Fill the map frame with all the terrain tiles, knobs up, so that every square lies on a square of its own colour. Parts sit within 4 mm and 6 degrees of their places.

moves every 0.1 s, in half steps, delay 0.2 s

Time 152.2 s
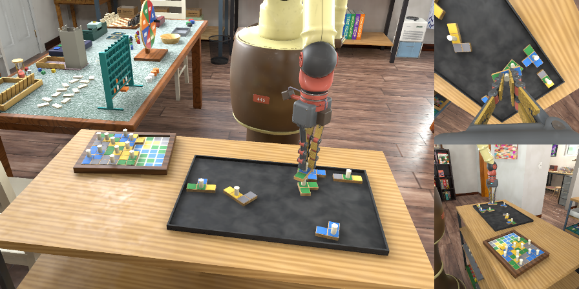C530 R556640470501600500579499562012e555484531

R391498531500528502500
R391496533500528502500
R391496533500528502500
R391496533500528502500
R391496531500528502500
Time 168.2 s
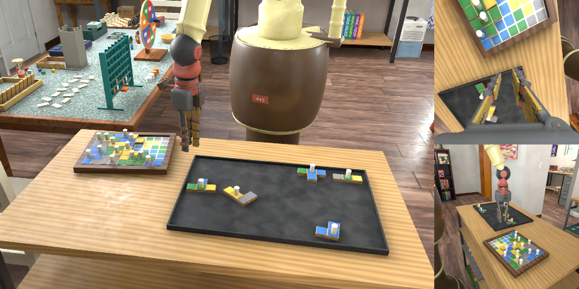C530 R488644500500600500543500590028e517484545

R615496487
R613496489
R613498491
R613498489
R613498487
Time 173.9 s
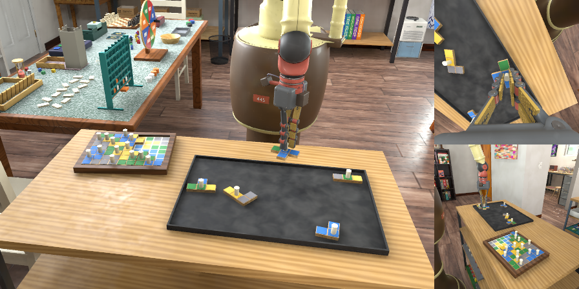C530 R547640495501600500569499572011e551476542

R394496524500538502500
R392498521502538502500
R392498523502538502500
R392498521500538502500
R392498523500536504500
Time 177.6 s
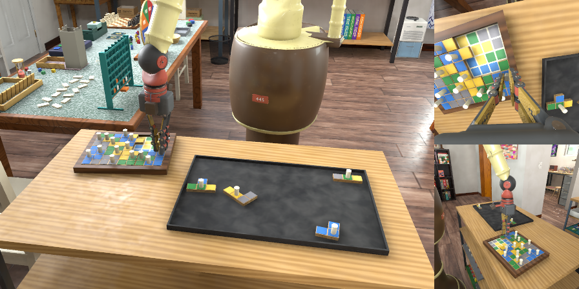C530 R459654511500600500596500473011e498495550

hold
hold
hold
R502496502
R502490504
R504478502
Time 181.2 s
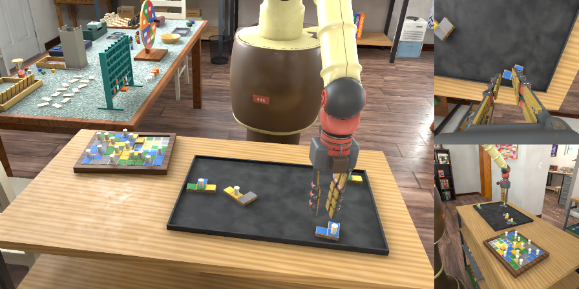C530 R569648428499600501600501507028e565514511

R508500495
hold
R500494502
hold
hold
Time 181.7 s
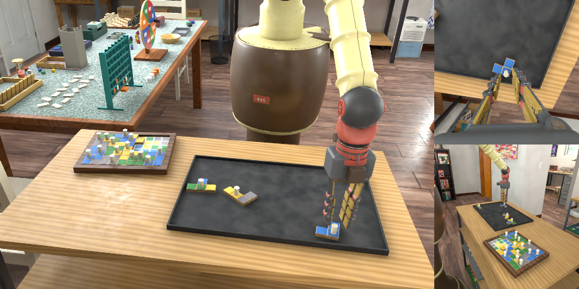C530 R573650425500600501600500507028e567516510

hold
hold
R496496506
hold
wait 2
R496510506
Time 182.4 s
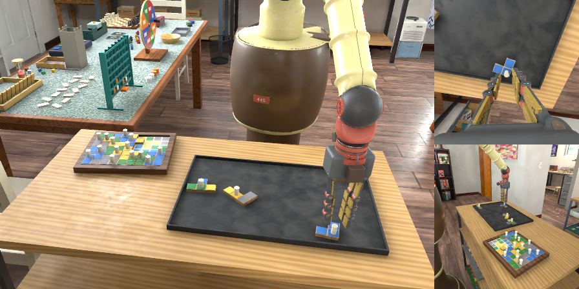C530 R573650425500600501600500507028e567516510

R494524506
R496528506
R498518502
R500508504
hold
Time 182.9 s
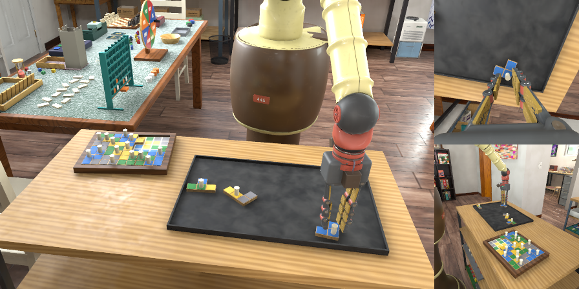C530 R572655426500600501600500507028e566520509

hold
R500496504498500500472
hold
hold
hold
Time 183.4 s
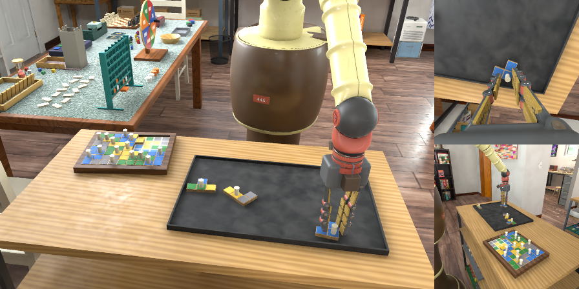C530 R572656426500600500600500507028e566520509

hold
hold
hold
hold
hold
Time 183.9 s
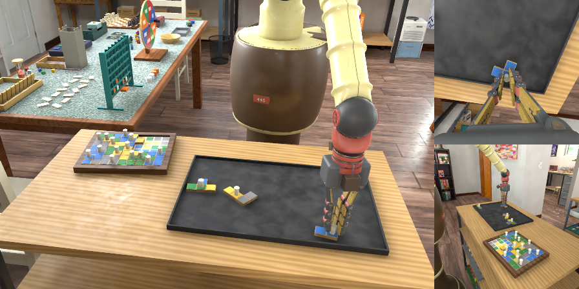C530 R572656426500600500600500507013e566520509

hold
hold
hold
R498478502
R498460504
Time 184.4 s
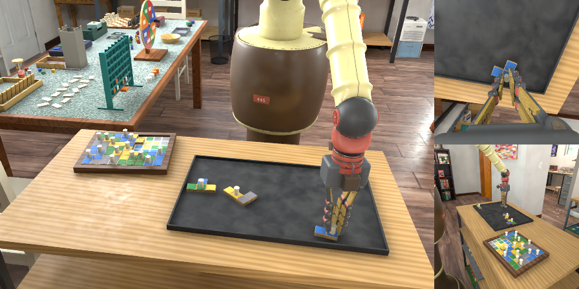C530 R572656426500600500600500507012e566520509

R498440504
R495432508502502500500
R481438517502506500500
R461456531502512500500
R436478547500518498500
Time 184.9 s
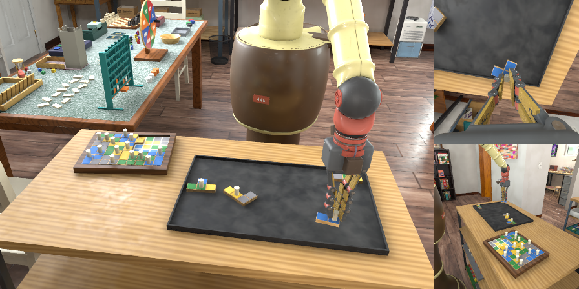C530 R570643427500600500600500505012e565509512

R419488556500522498500
R413494563502524500500
R413496565502524502500
R413498565502524502500
R413496565500524500500
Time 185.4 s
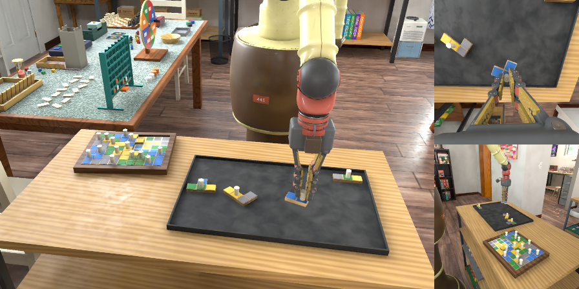C530 R550640441501600500599499486012e554498519

R413496565500524500500
R411496565502524502500
R411496565502524502500
R411496563500524500500
R413498565502524500500
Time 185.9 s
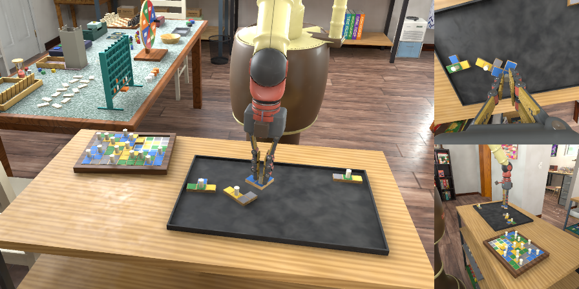C530 R527640458500600500593500464012e541491527

R413496563502524502500
R413496565502524502500
R413496565500524502500
R413498565500524500500
R411496565500524500500
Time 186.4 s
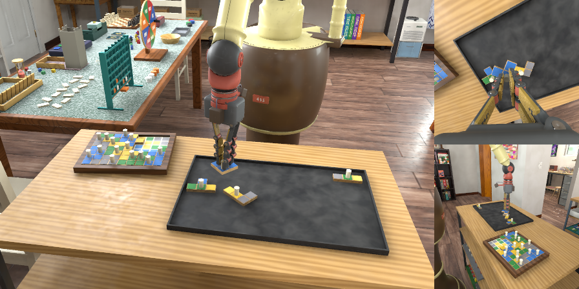C530 R503640474501600500583500444012e527487535

R411496565502524502500
R413498563502524502500
R413498563502522502500
R413496565500522502500
R413496565500524502500
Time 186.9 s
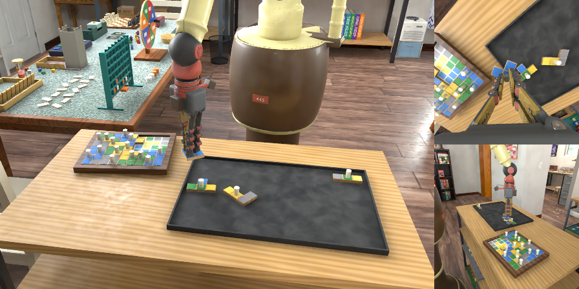C530 R480640491501600500569500427012e514486544

R413496565500524500500
R413498563502524500500
R415502561502524502500
R417508562502524502500
R423512558500522502500
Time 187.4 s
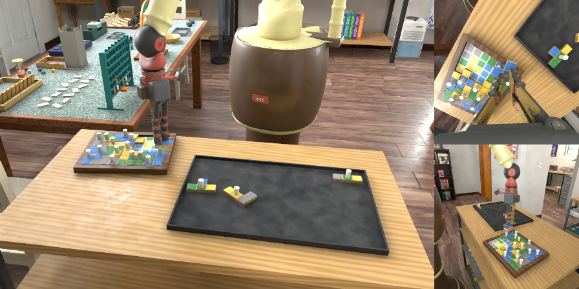C530 R456641507501600500551500414012e500487553

R438512547500520502500
R455508535502514502500
R474504522502508502500
R487500511
hold
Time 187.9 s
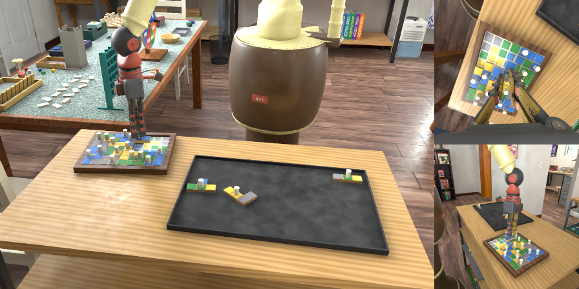C530 R440644518501600500537500407012e491491559

R500496502
hold
hold
hold
hold
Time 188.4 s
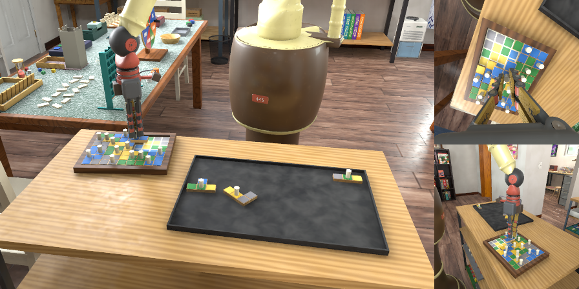C530 R439644519500600501537500407012e491492559

R506496498
R508496499
hold
hold
hold
R502514500
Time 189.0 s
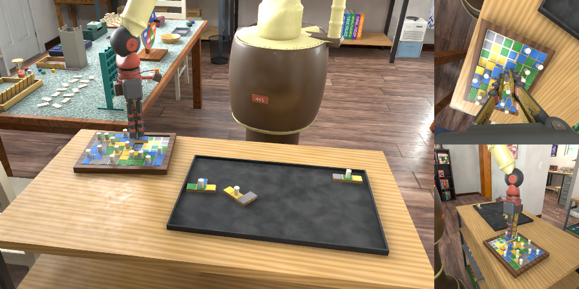C530 R440644518500600501537500407012e491492559

R502530500
R502536500
R502528500
R502520502
R500510500
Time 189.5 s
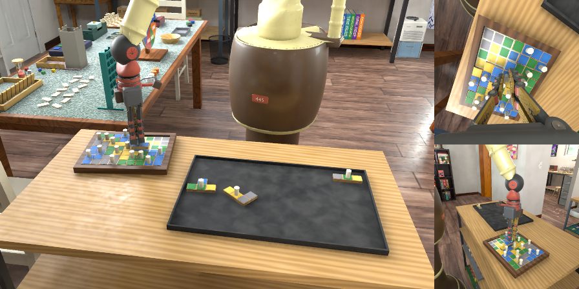C530 R440652518501600501537501407012e489497557

R500506502
R502504502
hold
R504500500
hold
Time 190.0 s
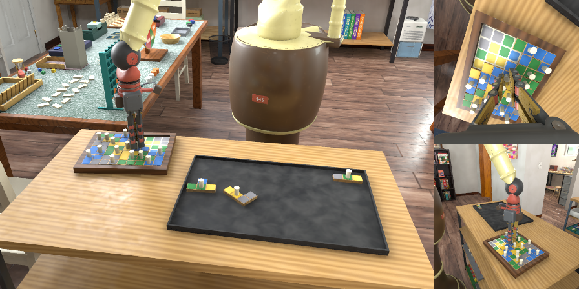C530 R440654518500600501537500407012e488499557

hold
R504500500500500500512
hold
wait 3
R502494502
R502488502
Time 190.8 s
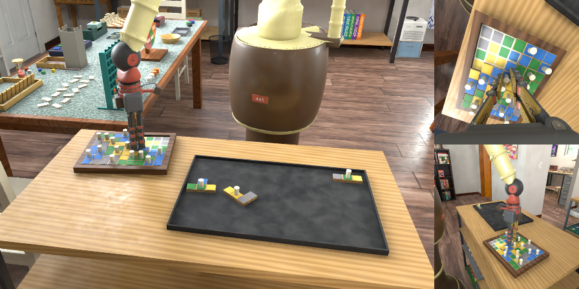C530 R440655518500600501537500407024e488499557

R502478502
R506466498
R510456495500502500500
R526456480500506500504
R545468461500508500500
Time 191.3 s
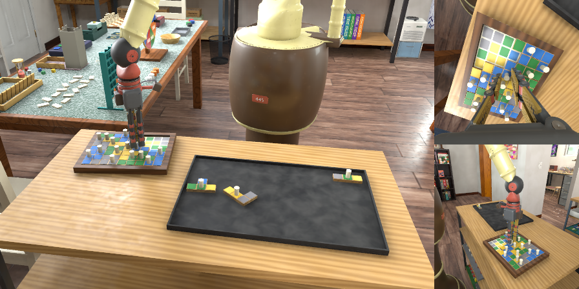C530 R440650518500600500537500407024e490495558

R562482447500510500500
R571492435500512500500
R578496432500514500500
R580496432500514498500
R577496434498514498500
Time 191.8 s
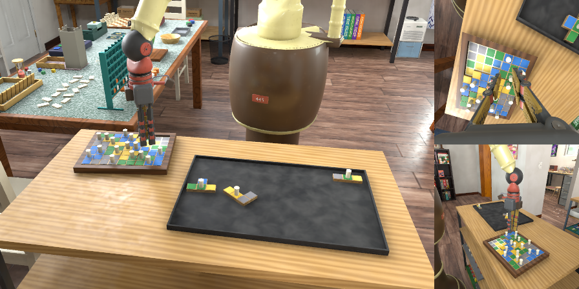C530 R454645505500600501528501404028e500491550

R577496434498514500500
R579498434498512500500
R580500432498512498500
R575508434498514498500
R571514435500514500500
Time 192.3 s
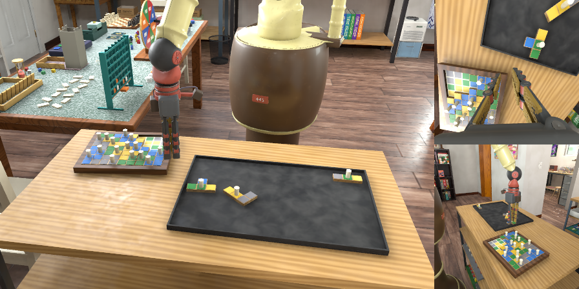C530 R473645489500600501517501401028e510491542

R563516445500512500500
R550512456498508498500
R534508473498506498500
R519504485
R508500497
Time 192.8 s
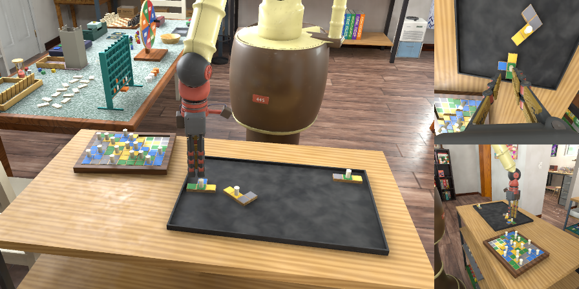C530 R491649472500600501506501400028e520497531

R502498500
R500498502498500500500
hold
hold
R498510504
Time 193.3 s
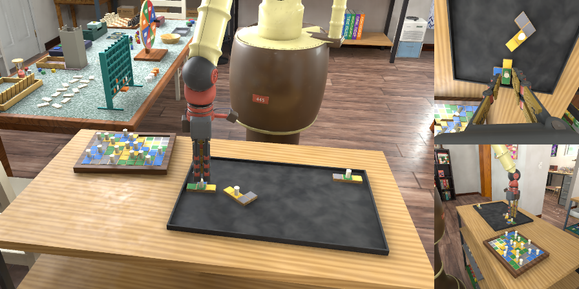C530 R493650471500600501504501400028e521498531

R496524504
R498528504
R498520502
R500510502
hold
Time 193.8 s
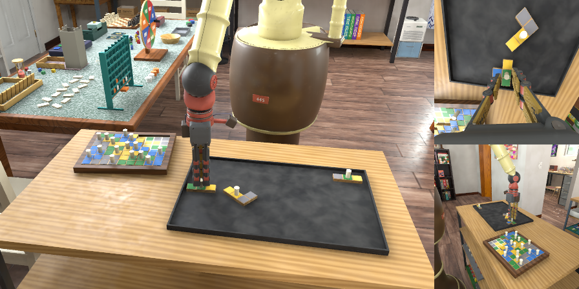C530 R493655471500600501504501400028e520502529

hold
R500496502500500500472
hold
hold
hold
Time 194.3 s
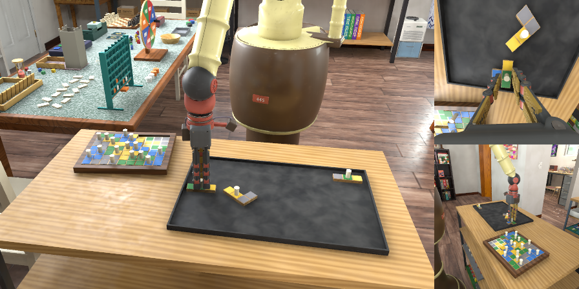C530 R493656471500600501504501400028e520502529

R500496504
hold
hold
hold
hold
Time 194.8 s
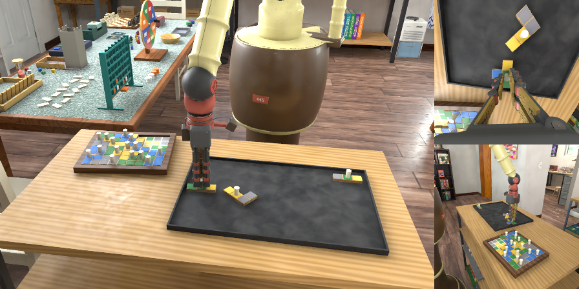C530 R493656471500600501505501400012e520502529

hold
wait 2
R498496504
R496496504
hold
hold
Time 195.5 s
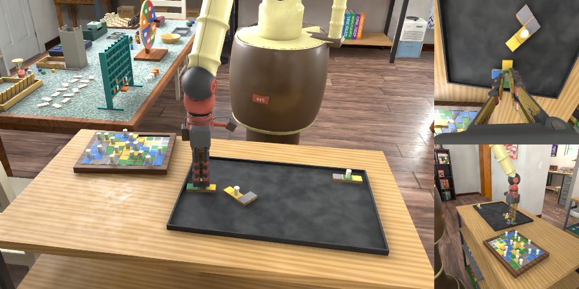C530 R493656471500600501505501400011e520502529

hold
R500482504
R500462504
R500440502
R500430504500498500500
R495440508500490500500
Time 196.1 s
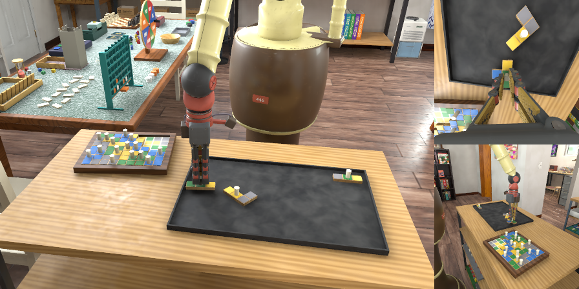C530 R492651471500600500505500400011e520497531

R491458513500480498500
R488480521502470498500
R482490523500464500500
R482496527500460500500
R482496529500460500500
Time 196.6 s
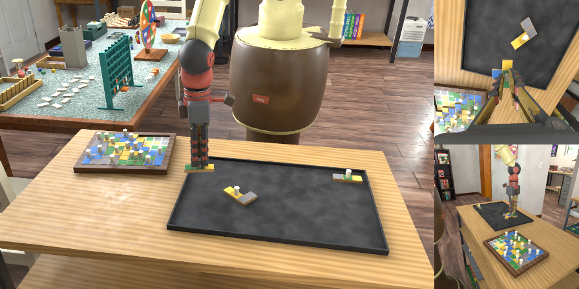C530 R490640473501600500522500402011e520490536

R482496529500460502500
R482496527500460502500
R484496525502460500500
R484498525502460500500
R482498527500460500500
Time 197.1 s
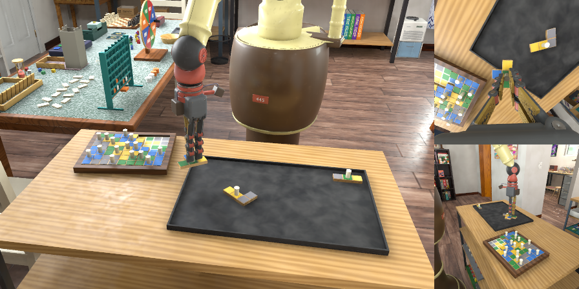C530 R486640480500600500556500417011e518488539

R482496527500462500500
R482494527500462500500
R484496527500460502500
R484498527500460500500
R484498527500460500500
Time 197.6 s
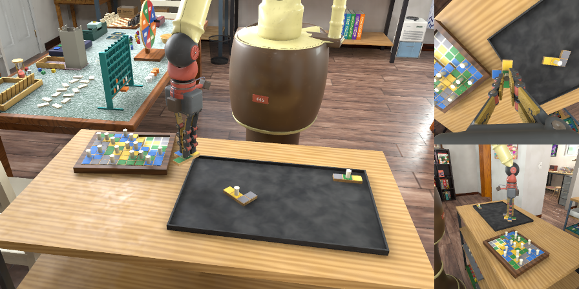C530 R481640486500600500582500443011e515487542

R482496525500460500500
R482496527500460502500
R482496527500460502500
R484496527500462500500
R484498527502462500500
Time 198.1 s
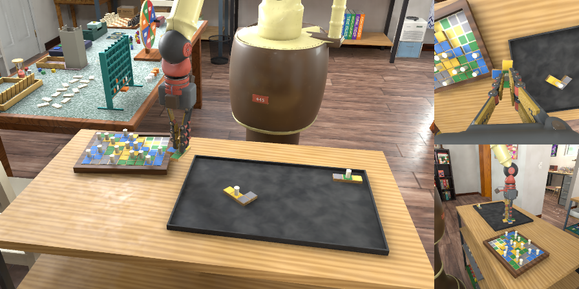C530 R476640493500600500597500477011e512486546

R484498525502460500500
R484498525500460500500
R484496527500460500500
R484496527500460500500
R484496525500460502500
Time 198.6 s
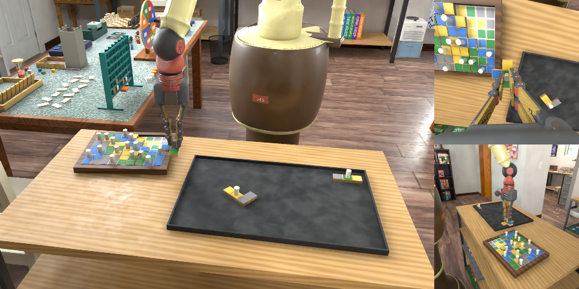C530 R471640499500600500599500513011e509485549

R484496525500460502500
R484496525500460500500
R484496527500462500500
R484498527500462500500
R486498525500460502500
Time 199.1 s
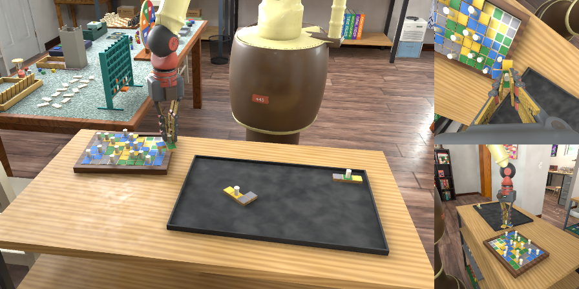C530 R467640506500600500587500549011e506484553

R486496525502460502500
R484496527502460500500
R484496525500460500500
R484496525500460500500
R484496527500460500500
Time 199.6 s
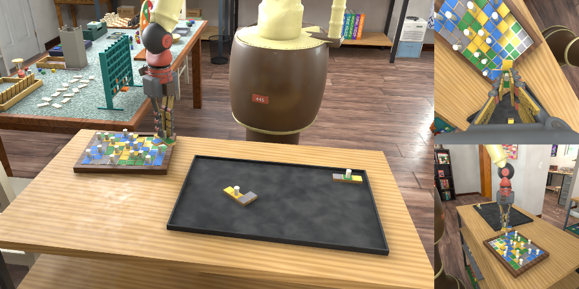C530 R462640512500600500564500577011e503484556

R486496525500460500500
R486498525500462502500
R484500525500462502500
R484502525500460500500
R484506525500460500500
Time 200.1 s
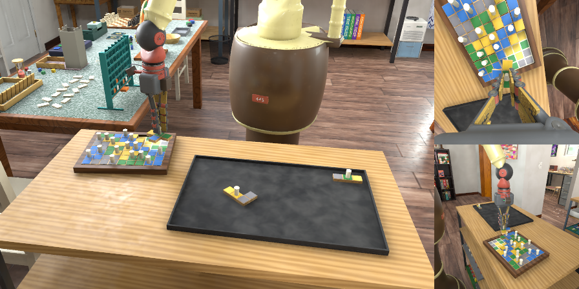C530 R457640519500600500532500595011e500483560

R486510523500462500500
R490512519502468502500
R495508516502476502500
R499504510500486500500
R500500504500494500500
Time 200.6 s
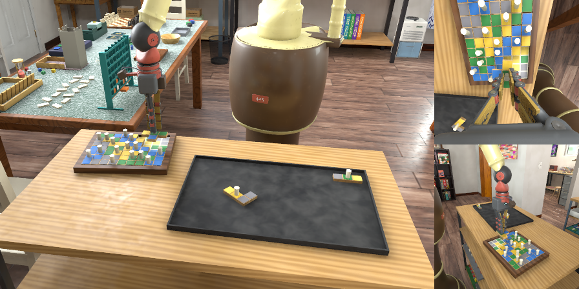C530 R453643524500600500499500600011e497485562

R502498502
hold
hold
hold
hold
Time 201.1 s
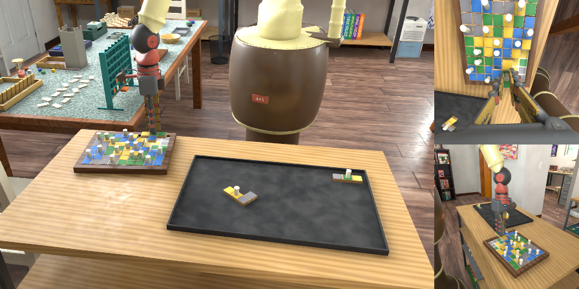C530 R453644525500600500494500600011e497486562

R504496500
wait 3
R504514500
R502532500498500500500
R502538500
R500528498
R504518500
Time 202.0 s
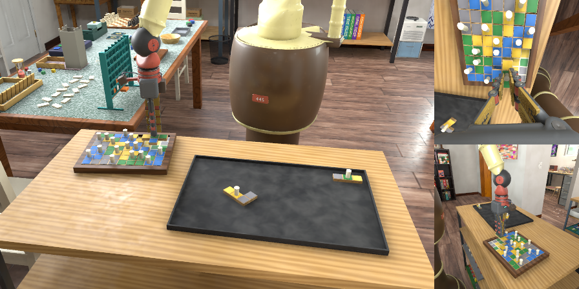C530 R453649525500600500494500600011e494490560

R506512500
R504506500
R504504500
hold
hold
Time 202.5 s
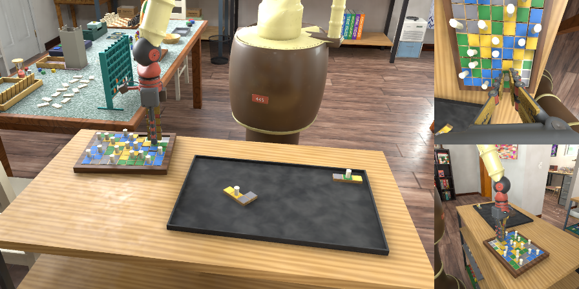C530 R453654524500600499494501600011e493493559

R504498500500500500513
hold
hold
hold
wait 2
R500494502
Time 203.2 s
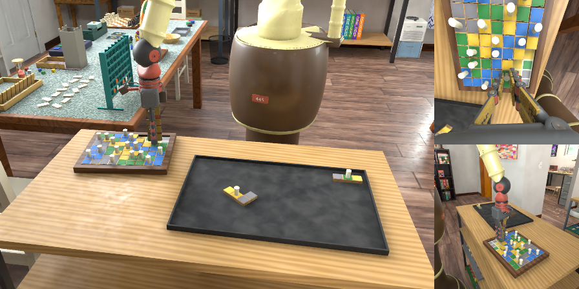C530 R453654524500600500494500600019e493493559

R500486502
R504474500
R510460499
R522454496500500500504
R547462488500498500500
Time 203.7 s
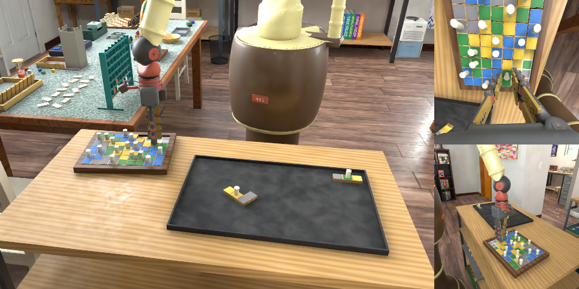C530 R453651524500600499494501600024e495490560

R576476480
R596488474502496500500
R607494468
R611498469500496498500
R611498471
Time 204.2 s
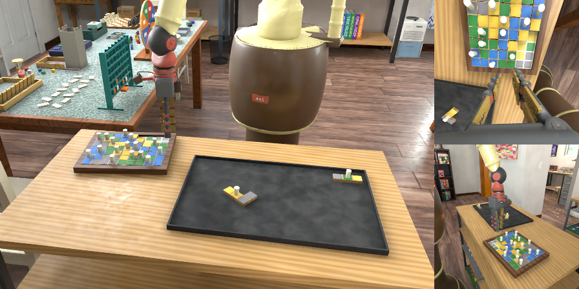C530 R470644519499600500492500600028e508482556

R609496471498496498500
R611498471
R609498471500496498500
R609498469500496498500
R609498469498496498500
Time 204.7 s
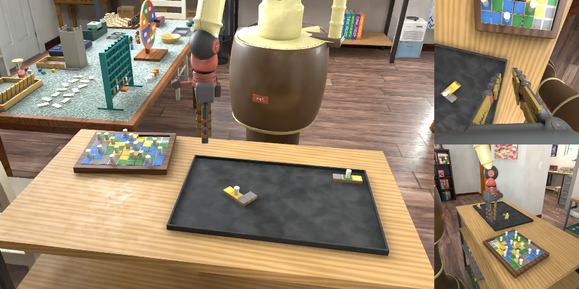C530 R500644511499600500489500599028e524479549

R609496471498496498500
R609496473
R609498471500496496500
R609498471
R607498470500496498500
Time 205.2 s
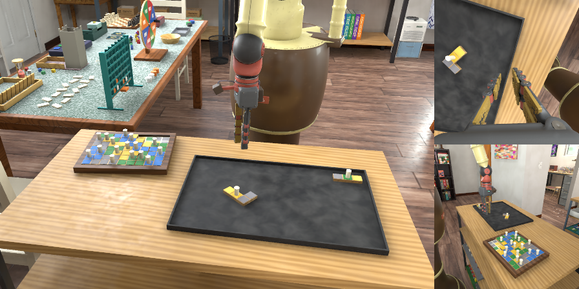C530 R529644503499600500486500599028e542479543

R607498470498496498500
R609498471
R609496471498496496500
R607496470
R607500468500496498500
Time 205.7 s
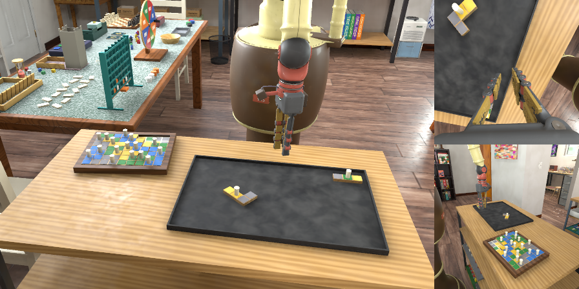C530 R558644495499600500483500599028e560480539

R607504468500496498500
R605510470
R598514474500498498500
R580514478500496498500
R560512483
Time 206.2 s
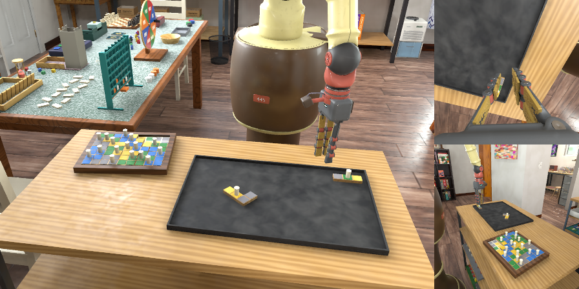C530 R586646486499600501480499598028e578485535

R535506491
R516502495
R506498498
R502498502498500498500
hold
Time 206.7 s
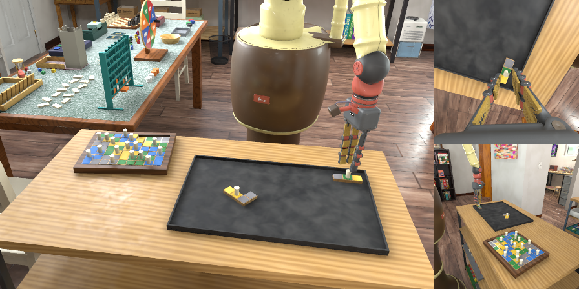C530 R598649483499600501478499598028e583489533

hold
hold
hold
R496496502
hold
R496496504
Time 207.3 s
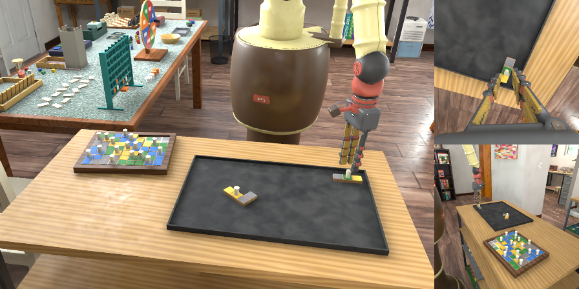C530 R598649483500600500478500598028e583488533

hold
hold
hold
R500510502
R500524502500498500500
